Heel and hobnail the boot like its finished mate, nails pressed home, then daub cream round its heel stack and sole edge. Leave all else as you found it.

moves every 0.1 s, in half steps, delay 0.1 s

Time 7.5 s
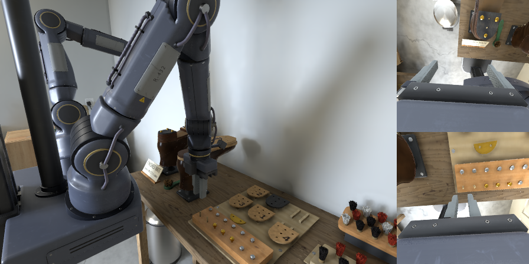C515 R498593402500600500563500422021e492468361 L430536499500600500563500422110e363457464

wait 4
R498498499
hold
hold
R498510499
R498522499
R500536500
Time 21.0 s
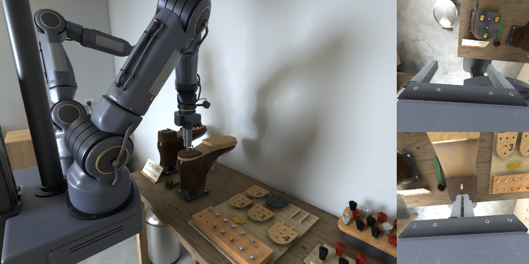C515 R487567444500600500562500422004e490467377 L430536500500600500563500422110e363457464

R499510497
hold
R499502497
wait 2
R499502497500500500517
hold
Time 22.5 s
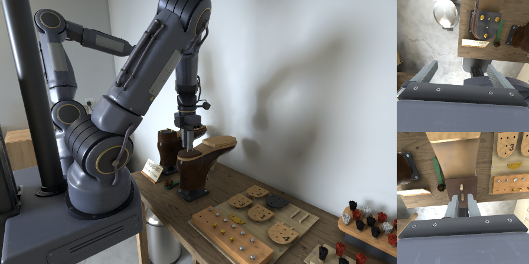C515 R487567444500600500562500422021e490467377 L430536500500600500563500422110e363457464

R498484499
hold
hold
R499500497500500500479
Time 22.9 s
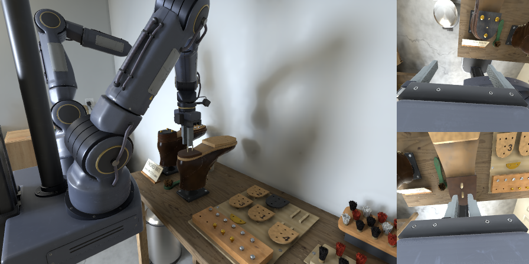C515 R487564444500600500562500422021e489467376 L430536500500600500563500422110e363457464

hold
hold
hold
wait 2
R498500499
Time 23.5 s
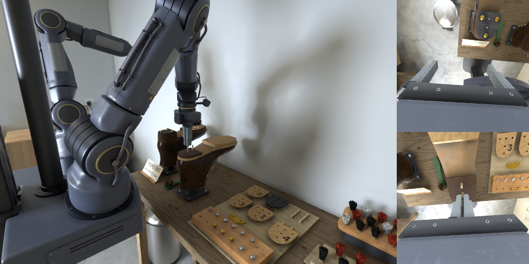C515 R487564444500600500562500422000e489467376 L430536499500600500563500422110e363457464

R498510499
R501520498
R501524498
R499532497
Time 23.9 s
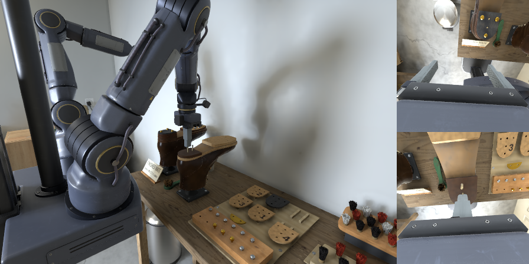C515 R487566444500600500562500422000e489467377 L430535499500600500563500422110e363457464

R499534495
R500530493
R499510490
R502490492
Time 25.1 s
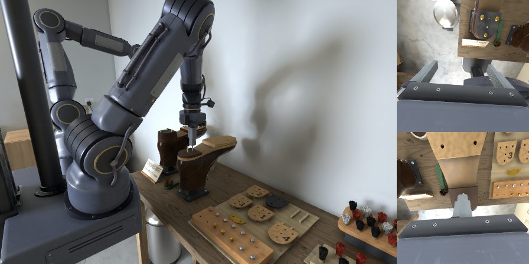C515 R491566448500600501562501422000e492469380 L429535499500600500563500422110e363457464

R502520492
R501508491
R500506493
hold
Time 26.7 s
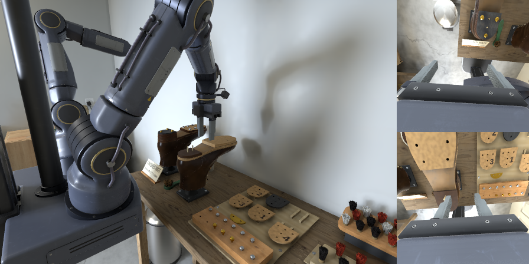C515 R509558437500600500562500422065e491467367 L430535499500600500563500422110e363457464

R583522447e523516474
R584522445
R581522446
R580524448
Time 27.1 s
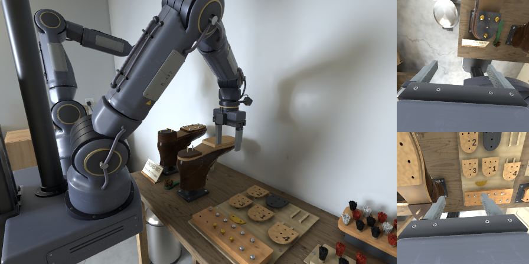C515 R525562427500600500562500422079e495470362 L430536499500600500563500422110e363457464

R578532451500502500500
R574548454
R561560460
R548576466
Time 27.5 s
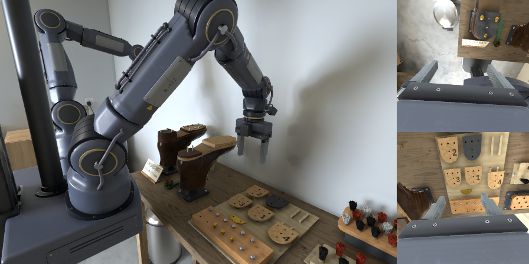C515 R543570416499600500562501421079e501475360 L430535499500600500563500422110e363457464

R534588478
R518594490e540548510
R506596494e538550511
R499588497e533546515
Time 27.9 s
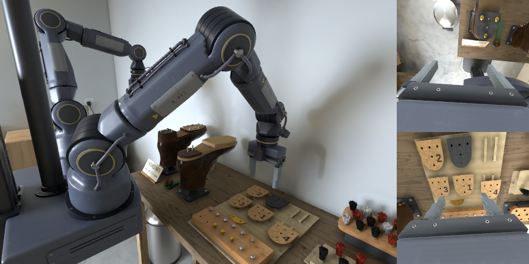C515 R551589411499600500562500421079e510485362 L430535499500600500563500422110e362457464

R498572499e526538515
R498554499e518530513
R498534499e511520509
R498514499e505510503
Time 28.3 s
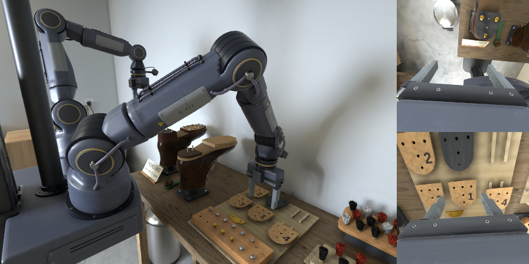C515 R551606410499600500562500421079e517495365 L430536499500600500563500422110e362457464

hold
R497498501
hold
hold
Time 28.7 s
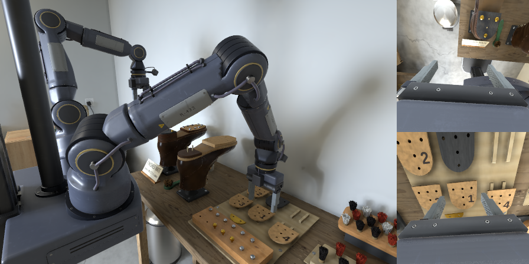C515 R551607411500600500562500421079e517495365 L430535499500600500563500422110e362457464

hold
hold
R497498501
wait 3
R498506499
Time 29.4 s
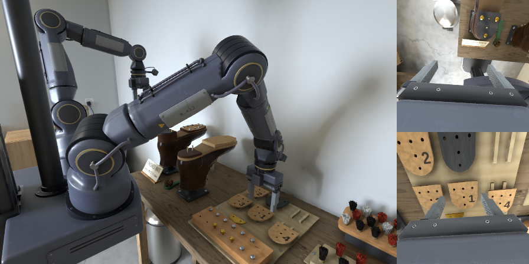C515 R551607411500600500562500421079e517495365 L430535499500600500563500422110e362457464

R498516499
R499524497501498498500
R501530498
R498528499
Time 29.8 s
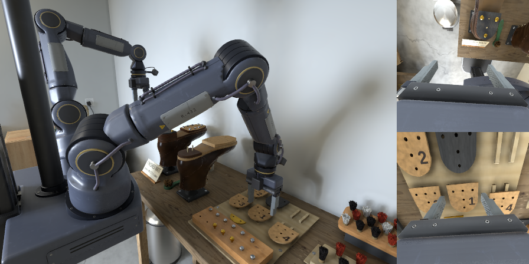C515 R551613411500600500562500422079e518498366 L430535499500600500563500422110e363457464

R498520499
hold
hold
R500498500500500500460
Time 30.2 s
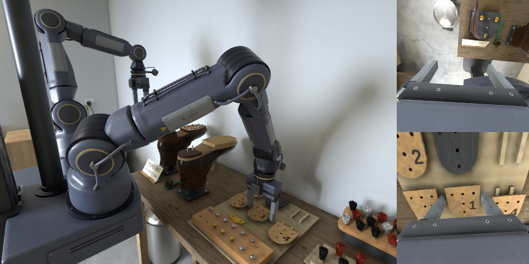C515 R551615411500600500562500422079e519499367 L430535499500600500563500422110e362457464

R498498499500500500460
R498498499500500500460
hold
R498498499500500500460
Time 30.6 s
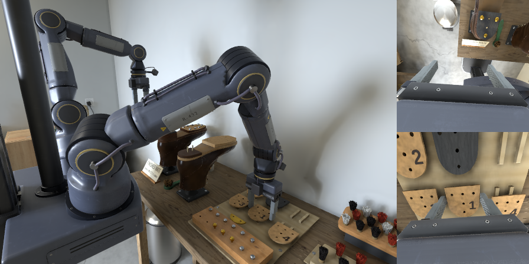C515 R551615411500600500562500422071e519500367 L430535499500600500563500422110e362457464

R498498499500500500490
R498496499500500500490
R498486499500500500490
R498470499
R499446502
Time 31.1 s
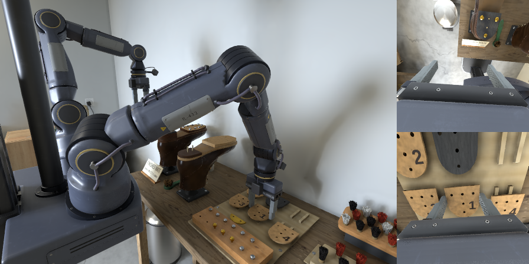C515 R551613411500600500562500422071e518498366 L430536499500600500563500422110e362457464

R497426501
R496410500
R492400502
R483396509e465450481
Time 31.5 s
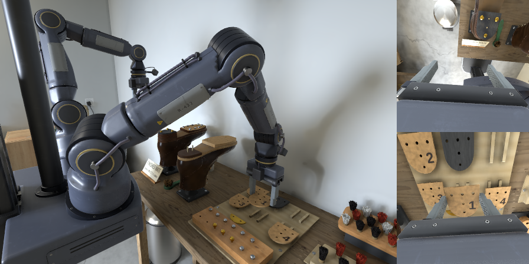C515 R551600411500600500562500422071e514490364 L430536499500600500563500422110e362457464

R469404516e464454486
R453414523e461456495
R438422533
R427436540
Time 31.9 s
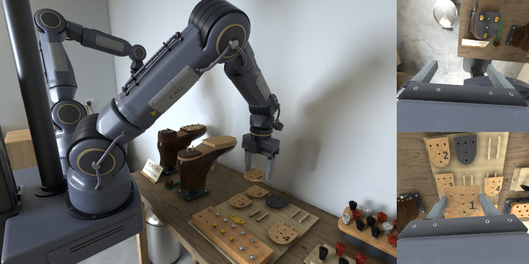C515 R545578414500600500562500422071e505478360 L430536499500600500563500422110e363457464

R420450543
R416458547
R415462545
R414462546
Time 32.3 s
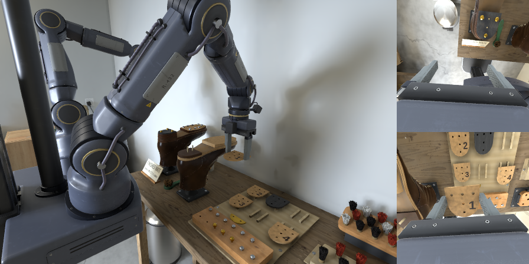C515 R528566424500600500562500422071e496471362 L430536499500600500563500422110e363457464

R413462548
R414462546
R413462548
R414468546e489494526
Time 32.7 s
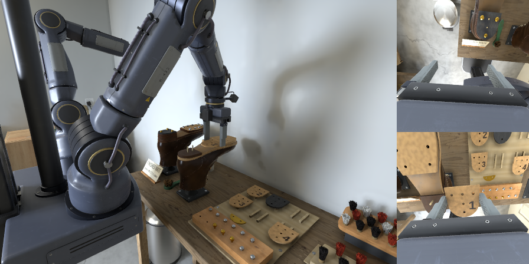C515 R507557436500600500562500422071e489466367 L430536499500600500563500422110e363457464

R415480545
R434514535
R456542523
R478546510
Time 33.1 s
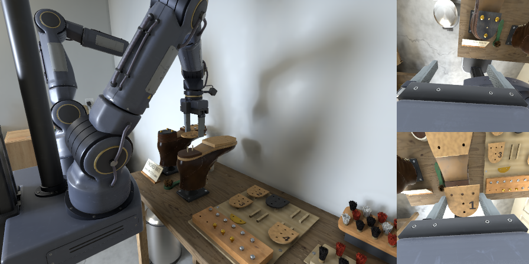C515 R492555444500600500562500422071e488465372 L430536499500600500563500422110e363457464

R492534502
R498518499
hold
hold
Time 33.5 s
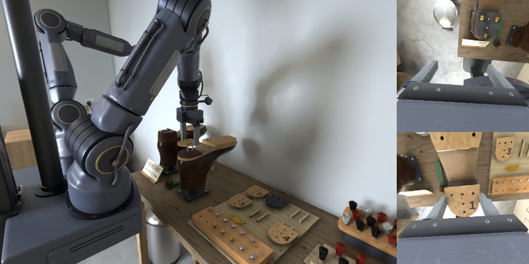C515 R489563446500600500562500422071e490467377 L430536499500600500563500422110e363457464

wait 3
R500498496
hold
R499500497
hold
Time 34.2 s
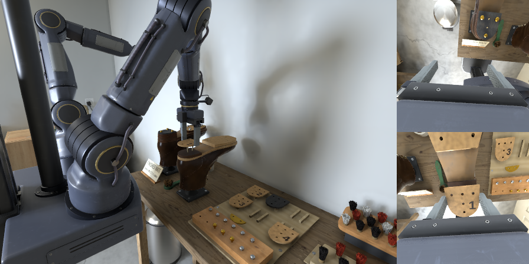C515 R489563446500600500562500422071e490467376 L430536499500600500563500422110e363457464

hold
R499506497
R499512497
R498514499
R498514499
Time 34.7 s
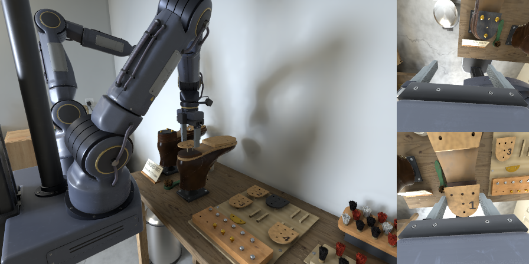C515 R489565446500600500562500422071e490468378 L430536499500600500563500422110e363457464

R498518499
R499522497
R499522497
R499520497
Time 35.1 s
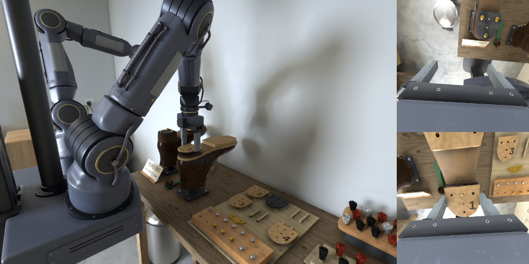C515 R489569446500600500562500422071e491469379 L430536499500600500563500422110e363457464

R499512497
hold
hold
R499500497500500500511
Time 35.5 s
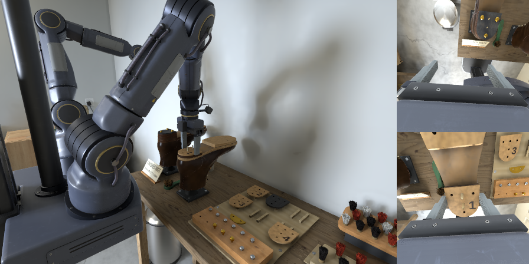C515 R489572446500600500562500422071e492470380 L430536500500600500563500422110e363457464

hold
hold
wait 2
R498498499
R498490499
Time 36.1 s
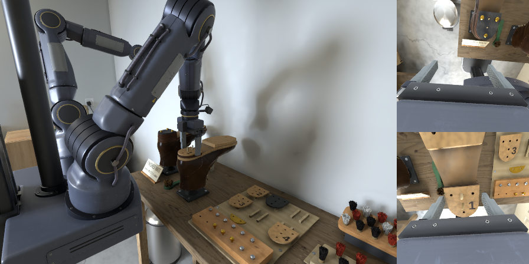C515 R489572446500600500562500422082e492470380 L430536499500600500563500422110e363457464

R498478499
R501460498
R505440499
R519426500500500500497
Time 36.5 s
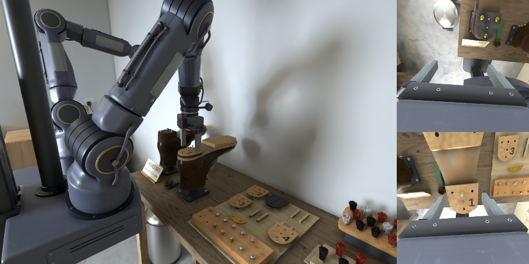C515 R489567446500600500562500422082e491468378 L430536500500600500563500422110e363457464

R539422498e496492472
R562438498e508502479
R583464498
R597492498
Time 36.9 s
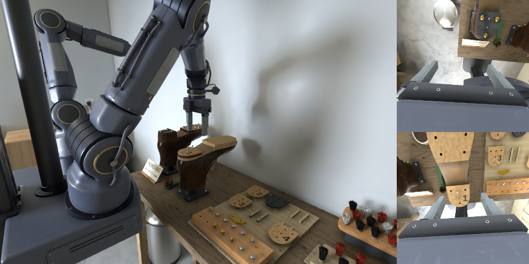C515 R500551446500600500562500422079e491467372 L430536499500600500563500422110e363457464

R600512497
R600520497501498498500
R597522498
R597524498
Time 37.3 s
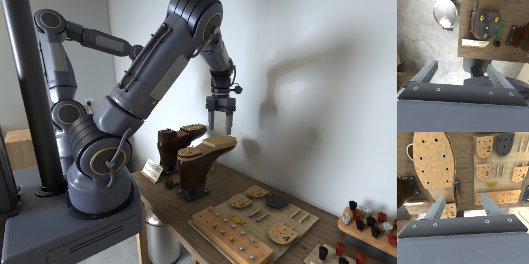C515 R520553446500600500563500422079e496472374 L430536500500600500563500422110e363457464

R600526497
R595530497498498499500
R590540498
R580556499
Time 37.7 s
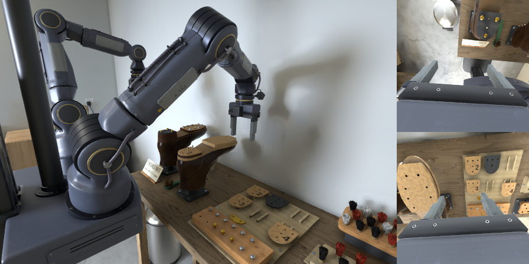C515 R541559445499600500564500423079e505481379 L430536499500600500563500422110e362457464

R564570499e540562519
R548584498
R529592499
R514600499
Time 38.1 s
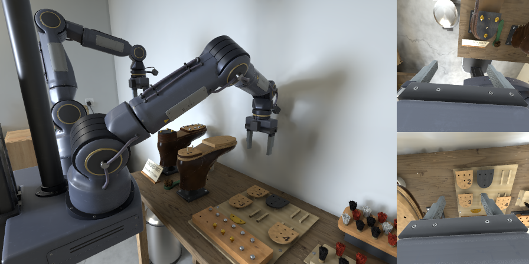C515 R556574445499600499564500423079e513494384 L430536499500600500563500422110e362457464

R503598499
R498592499
R498582499
R498564499
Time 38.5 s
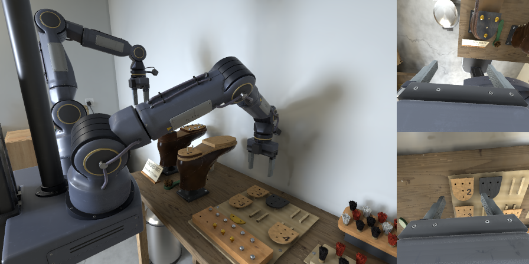C515 R558599445500600499564500423079e518507388 L430536499500600500563500422110e362457464

R498542499
R498522499
R498508499
hold
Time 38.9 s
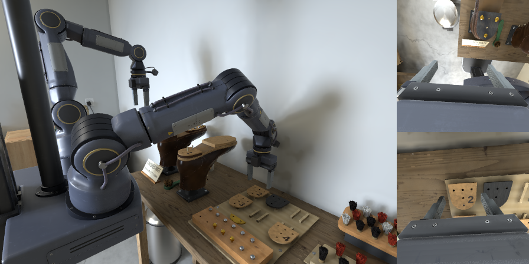C515 R558607445500600499564500423079e519510389 L430536499500600500563500422110e362457464

hold
hold
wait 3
R497506498
R495514497
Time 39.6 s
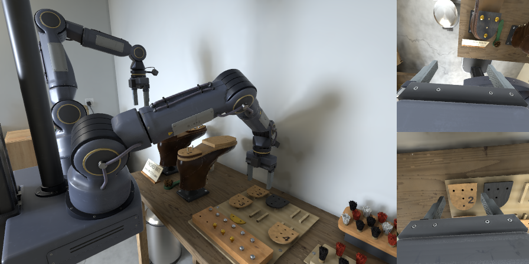C515 R558607445500600500564500423079e519510389 L430536499500600500563500422110e362457464

R496524495500502500500
R496530495502504501500
R497526498
R498518499
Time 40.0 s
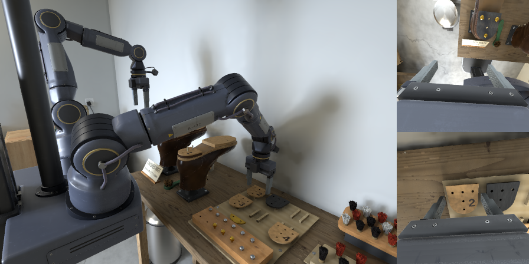C515 R558613444499600500562500422079e520513390 L430536499500600500563500422110e362457464

R498510499
R498502499
hold
R498498499501500498460
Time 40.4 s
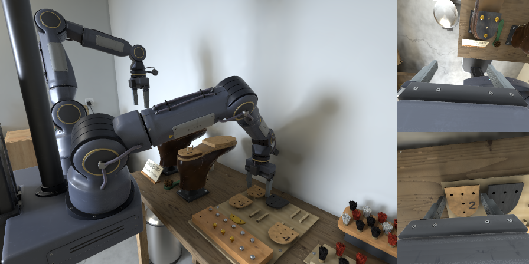C515 R558615445500600500562500422079e520514390 L430536499500600500563500422110e362457464

R498498499501500498460
R498498499500500500460
hold
R498498499500500500490
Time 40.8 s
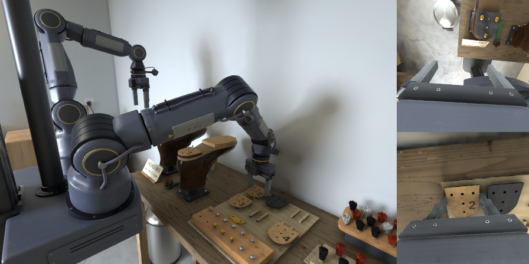C515 R558615445500600500562500422070e520514390 L430536499500600500563500422110e362457464

R498498499500500500490
R498496499500500500490
R498486499e501498494
R498470499e501490491
R499450497
R498432499
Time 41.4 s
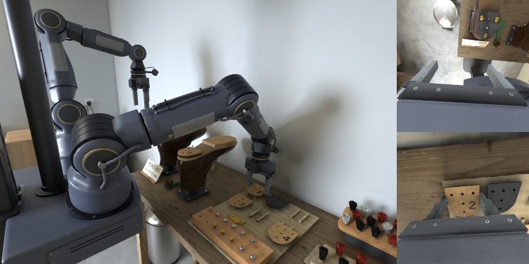C515 R558611445500600500562500422070e519511388 L430536499500600500563500422110e362457464

R498416499
R498402499
R498398499
R498396499
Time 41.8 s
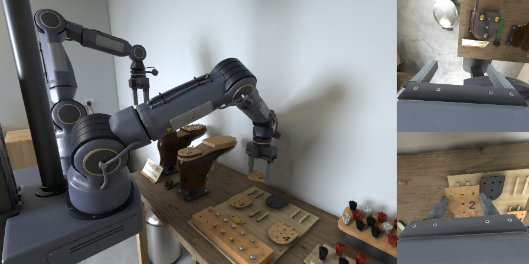C515 R558592445500600500562500422070e516500385 L430536499500600500563500422110e362457464

R494398499
R485402498
R468406499e477456484
R449418500
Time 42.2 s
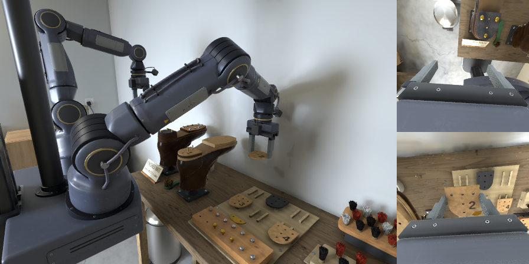C515 R556572445500600501562500422070e512492383 L430536499500600500563500422110e362457464

R428436499
R411456500
R401474501
R398488499
